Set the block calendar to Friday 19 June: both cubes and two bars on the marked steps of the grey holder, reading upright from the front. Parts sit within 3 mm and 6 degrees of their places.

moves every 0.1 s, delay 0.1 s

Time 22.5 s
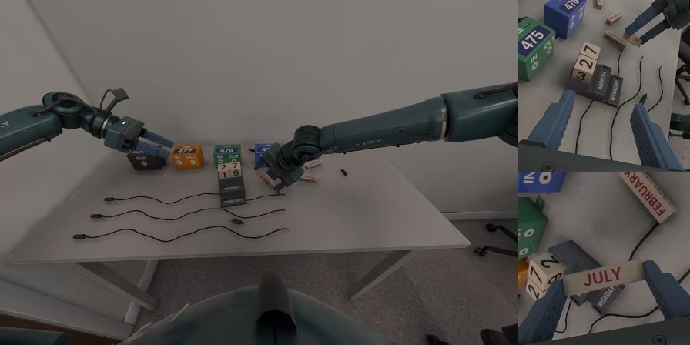C541 R504595354464584541574552457077e585517300 L438569354580558516528487405057e375541273

R461503505510475476500
R461505505508475476500
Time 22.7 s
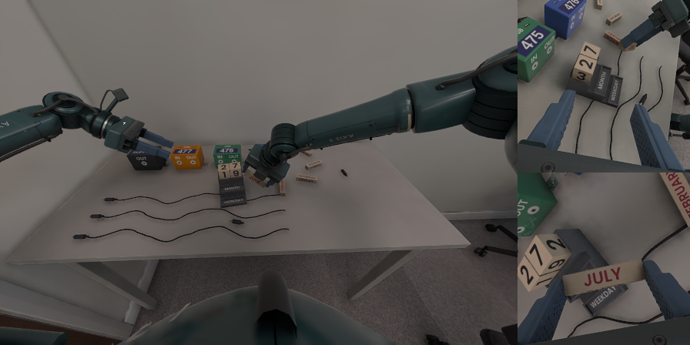C541 R496595354472586542588540475077e573515303 L438570354580558516528487405057e375541273

R462509504507476477500
R467513504505479480500
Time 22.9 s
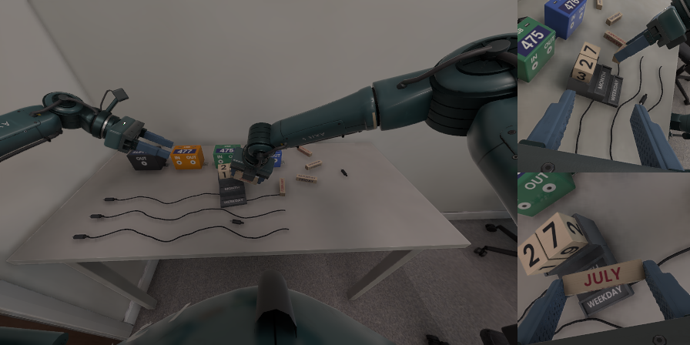C541 R487596355480588544597525494077e561516305 L438570354580558516528487405057e374541273

R475516504504483484500
R485515503502489490500 L500500500
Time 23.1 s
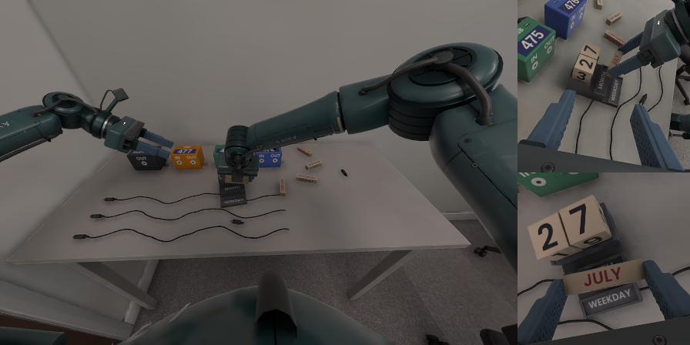C541 R480599356487589544599510510077e551518305 L438570354580558516528487405057e375541273

R493511501501495495500
R499505501e498506501
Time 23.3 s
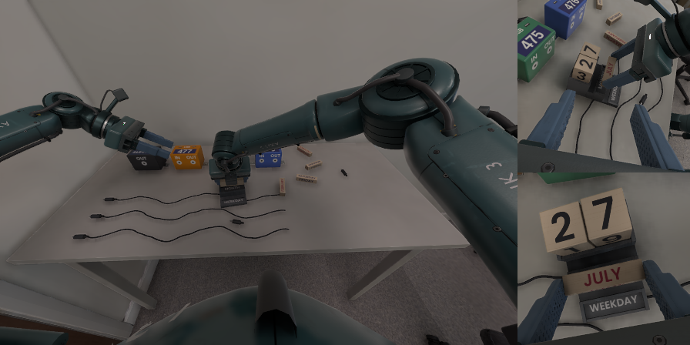C541 R476602357490589545598501519077e545521305 L438570354580558516528487405057e375541273

R500502500e502504501
hold
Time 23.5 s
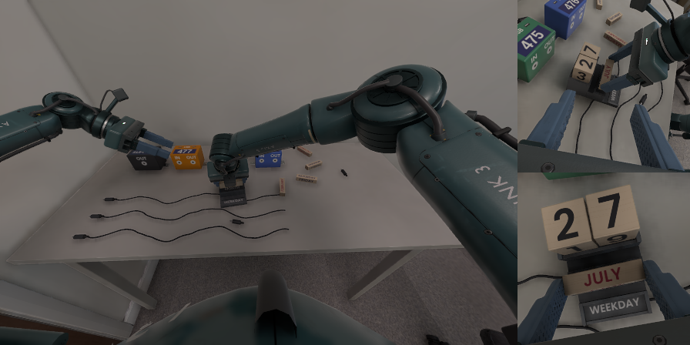C541 R476603357491589545598500520077e544523305 L438570354580558516528487405057e375541273

hold
R500504500
